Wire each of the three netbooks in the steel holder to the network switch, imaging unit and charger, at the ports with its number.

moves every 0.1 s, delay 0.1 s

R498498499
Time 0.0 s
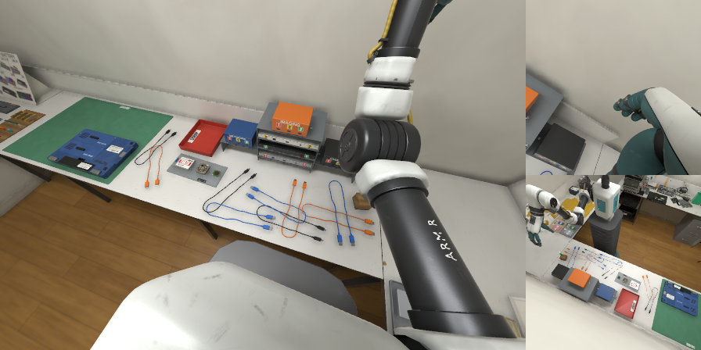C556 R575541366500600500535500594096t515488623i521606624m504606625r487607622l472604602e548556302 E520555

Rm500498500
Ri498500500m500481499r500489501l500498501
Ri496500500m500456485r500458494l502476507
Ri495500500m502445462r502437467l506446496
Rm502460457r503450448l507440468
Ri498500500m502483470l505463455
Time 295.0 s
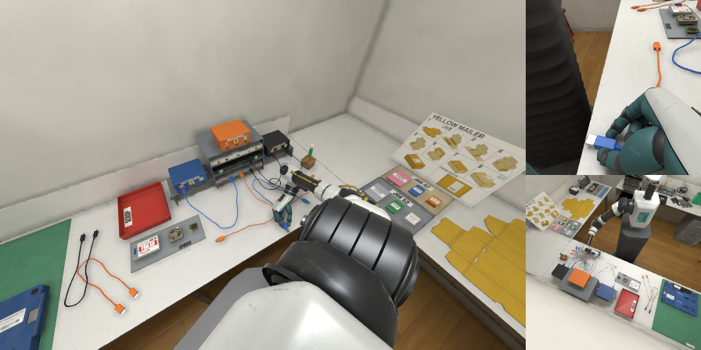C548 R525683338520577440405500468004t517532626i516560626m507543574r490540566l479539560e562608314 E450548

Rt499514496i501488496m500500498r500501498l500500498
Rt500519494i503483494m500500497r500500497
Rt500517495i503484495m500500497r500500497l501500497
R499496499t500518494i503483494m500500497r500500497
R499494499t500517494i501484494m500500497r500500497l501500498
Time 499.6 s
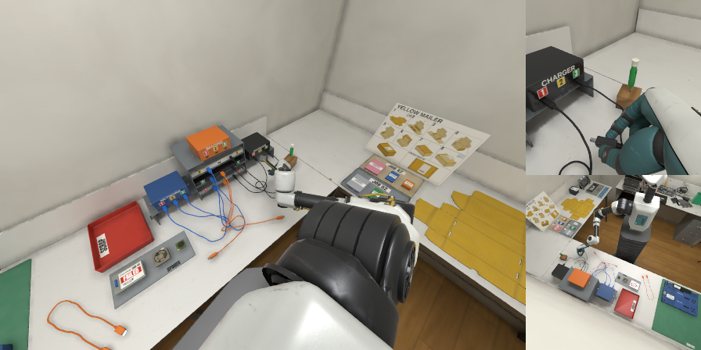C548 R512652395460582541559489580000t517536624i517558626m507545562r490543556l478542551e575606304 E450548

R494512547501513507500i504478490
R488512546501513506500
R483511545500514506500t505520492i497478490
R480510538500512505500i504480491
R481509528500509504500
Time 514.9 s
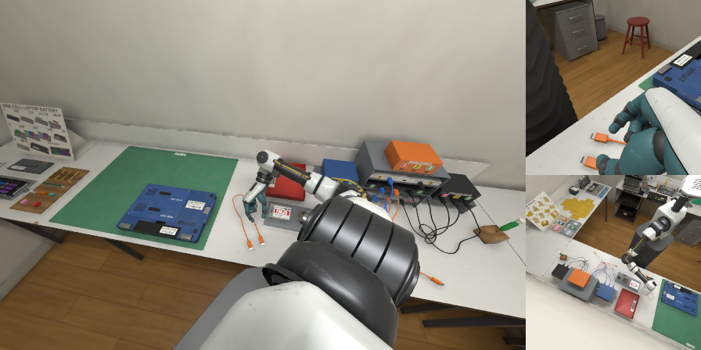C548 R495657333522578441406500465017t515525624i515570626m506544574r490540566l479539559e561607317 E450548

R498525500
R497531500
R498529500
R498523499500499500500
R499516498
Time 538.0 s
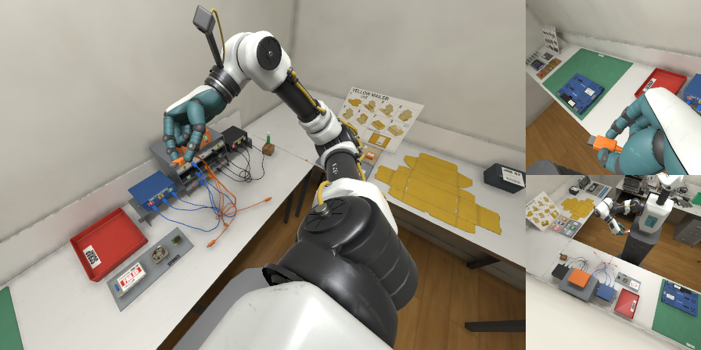C548 R463555310496556417403519517005t516532624i516559626m507545563r490543556l478542551e550576341 E450548

R499508503502503497500
R500510505502504495500
R501518510504506492500
R501525514505509490500
R502528518506511489500
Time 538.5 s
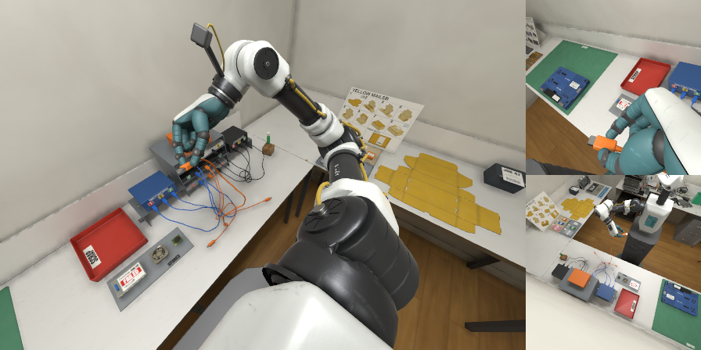C548 R463562314495560420407527526005t516532624i516559626m507545563r490543556l478542551e552576341 E450548

R504528521506512489500t501510497
R504529522506512489500t501512496i502487496
R504530522506512489500t502515495i503485495
R503531521505513489500t502517494i503483494
R502533520505514490500t502519493i503480492
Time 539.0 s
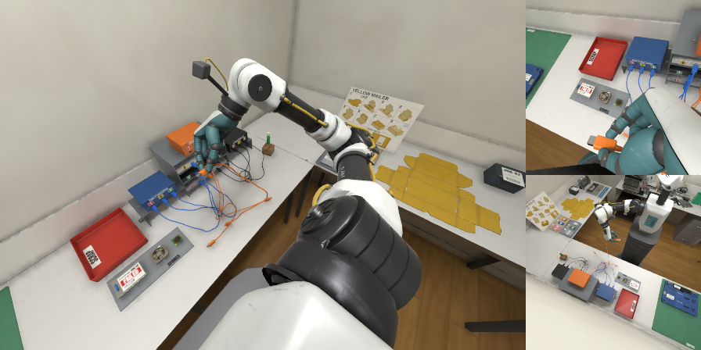C548 R465578326491568427421540547005t516533624i516559626m507545563r490543556l478542551e559575338 E450548

R500536518504514492500t502520492i503478491
R499538516504515493500t502521492i504477490
R497539515505515494500
R496539514505516496500
R496539515505516498500
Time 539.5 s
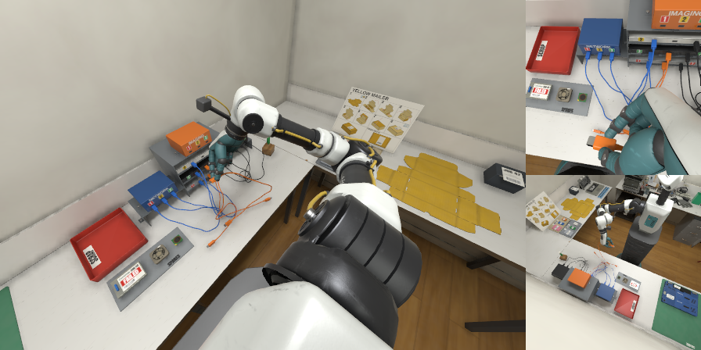C548 R465598335483574435442545568004t516533624i518559626m507545563r490543556l478542551e562582334 E450548

R497539515505517499500
R497537516506517500500
R497535517506517501500
R497531519506516501500t504521492
R498528520506516501500
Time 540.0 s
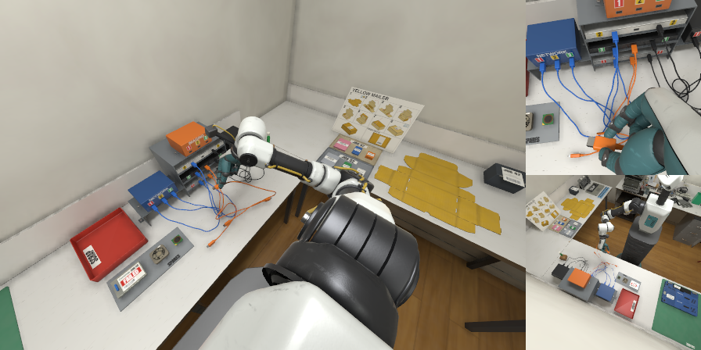C548 R464618345465579450465539585004t515533624i518559626m507545563r490543556l478542551e561600323 E450548

R498525522506516501500
R497523523506516501500
R496520525506516502500
R494517526507516502500
R492514528507517502500t505521492
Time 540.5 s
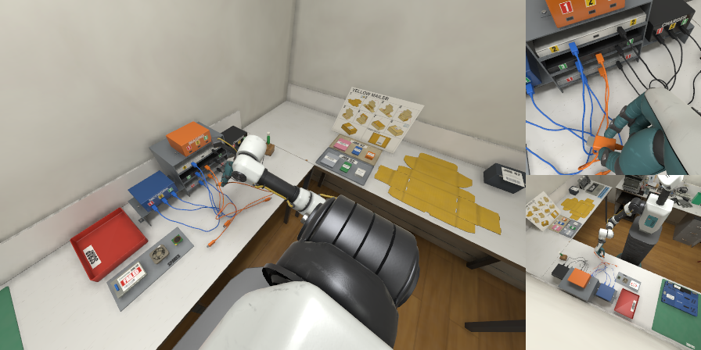C548 R463630358452582469489530595004t516533624i518559626m507545563r490543556l478542551e552617310 E450548

R489512529507517502500
R486510530507516502500
R484509530507516501500
R482506530506516501500
R480504529506516501500
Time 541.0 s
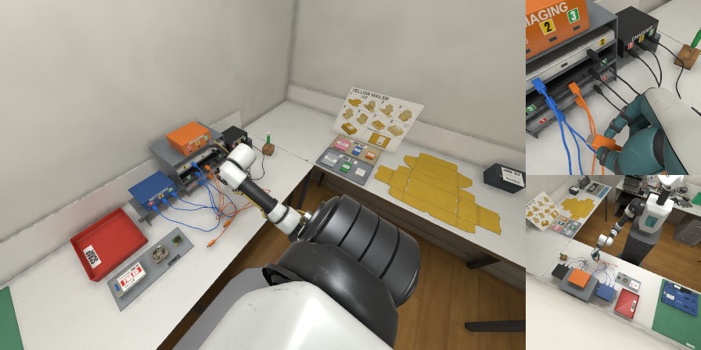C548 R457637374444583493516519597004t518533624i518559626m507545563r490543556l478542551e533627301 E450548

R479503528506517501500
R477502526506517500500
R477500525506517500500
R476500524506517500500
R476501523506517500500
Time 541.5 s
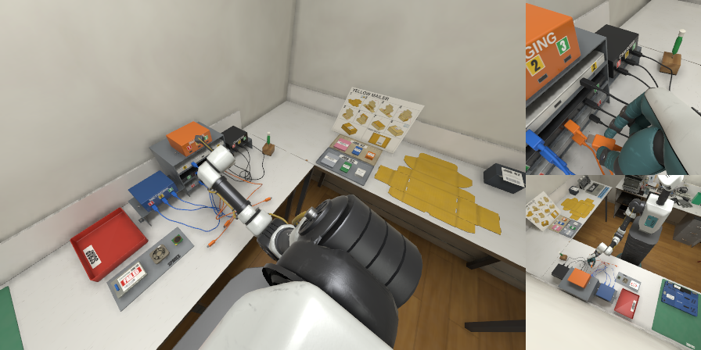C548 R445639390446582520546510588004t519533624i518559626m507545563r490543556l478542551e507626299 E450548

R476501522506516500500
R480500518505513500500
R485500513504510500500t502518493i501480492
R490500508503508500500t502516494i500482493
R494499505503505500500t501509497i500489496
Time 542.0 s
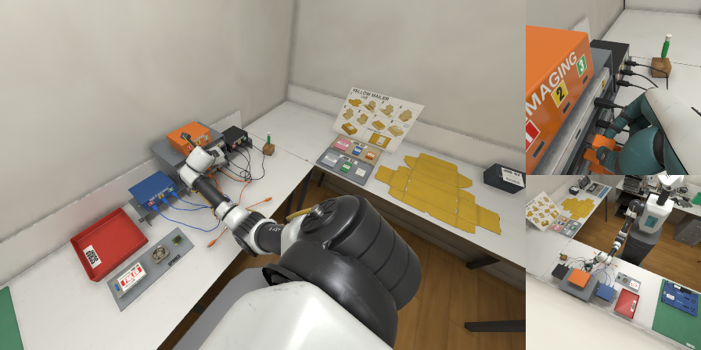C548 R437641400452580537564503577004t519533624i516559626m507545563r490543556l478542551e492620301 E450548

R497498502i501490497
R499498500501501500500t499509498
hold
hold
hold
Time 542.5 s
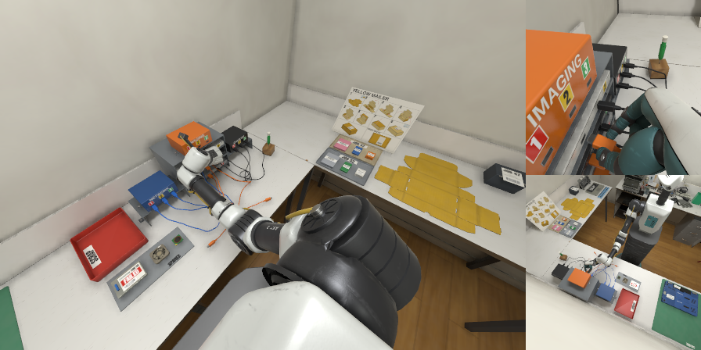C548 R436641401453579539566502575005t518532624i516559626m507545563r490543556l478542551e491619301 E450548

hold
R501498498
R502498498
hold
hold
Rt499510497i502489496
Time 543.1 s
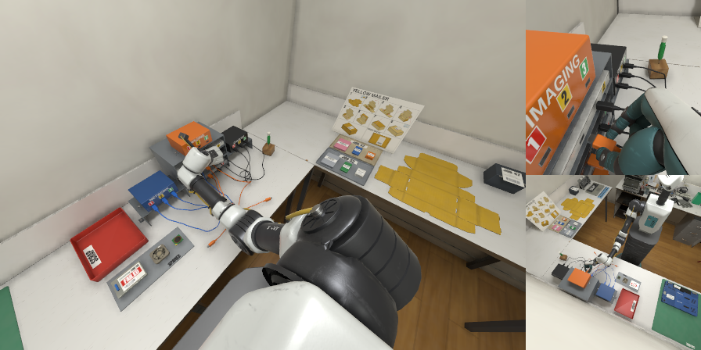C548 R436641401453579539566502575005t518532624i516559626m507545563r490543556l478542551e491619301 E450548

hold
R500497499499499499500
R498497499498498496500
R497497500498497493500
R496498500498497492500
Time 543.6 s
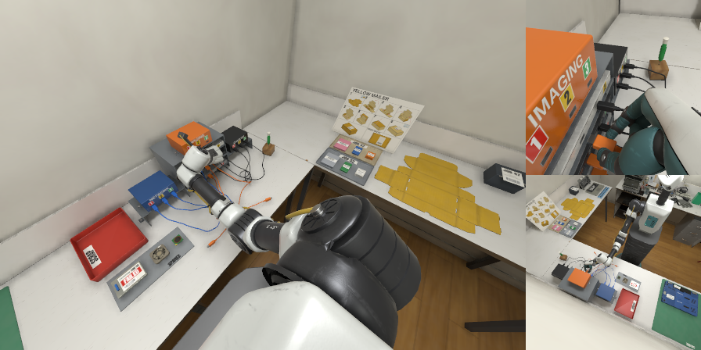C548 R436641401455582537565501576005t517532624i516559626m507545563r490543556l478542551e491618302 E450548

R497497500499497494500
R496498501
R496498502
R497498502
R498498501500501500500
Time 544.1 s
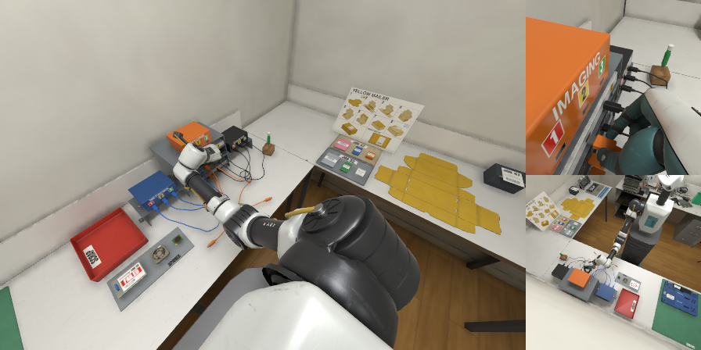C548 R434641402460585534562498578005t517532624i516559626m507545563r490543556l478542551e487615304 E450548

R498498501
R498497501500501500500
Rt500511496i502488496
hold
Rt501513496i502486495
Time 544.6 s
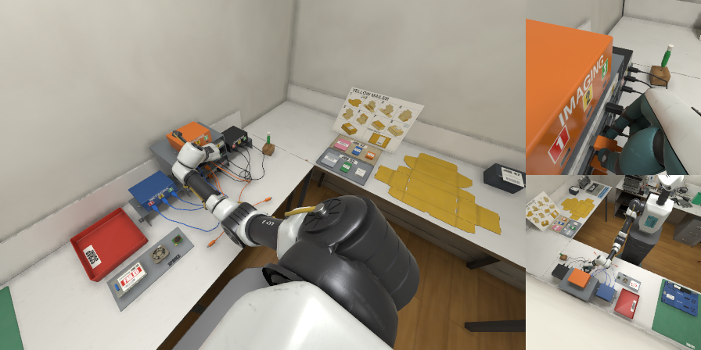C548 R433640403460585535563498578005t516532624i516559626m507545563r490543556l478542551e486614305 E450548

Rt501510498i502489497
R498498498501504501500t502516495i503482494m500500501r500500501
R496499497502510502500t503526490i505473488
R493499497503514503500t504532486i506467483
R492499497503513503500t505535483i507464480
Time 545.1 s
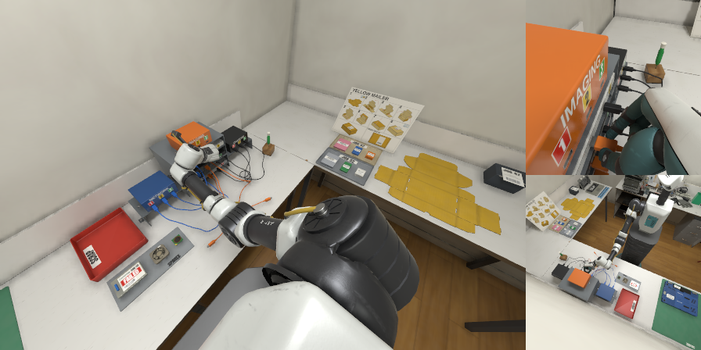C548 R433641403462584539570498572004t515533624i516559626m507545563r490543556l478542551e484613304 E450548

R493499498502508502500t506538480i508461476m500500499
Rt507537480r500500499
Rt507536481
hold
hold
R496498500501502501500t507538478i510457472
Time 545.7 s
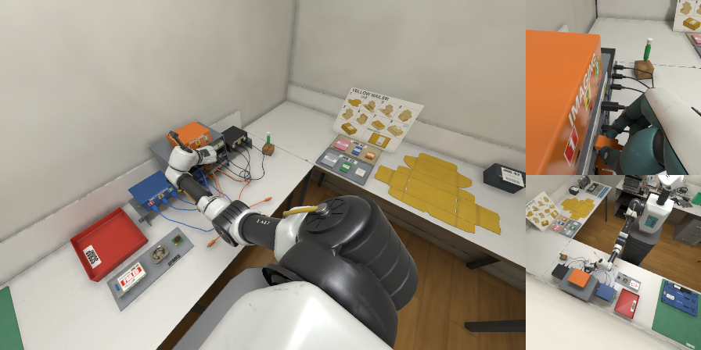C548 R431641403465582545577498564003t515535623i516560626m507545563r490543556l478542551e481611304 E450548

R495498501502503502500t507539477i510456471
R495499501502504502500
R495499501502503501500t508537479
R495499501501502501500i511453470
R495498501501502502500
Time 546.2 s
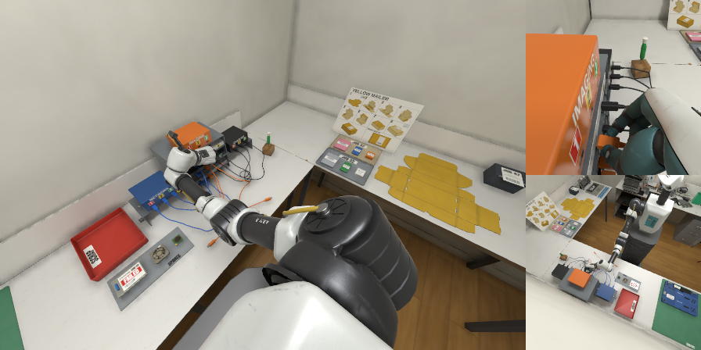C548 R431641403466581548580497560001t513538622i515562626m507545563r490543556l478542551e479610305 E450548

hold
hold
R495499502501500501500
R494499502502501501500t510535480i511452469
R493499502502502501500
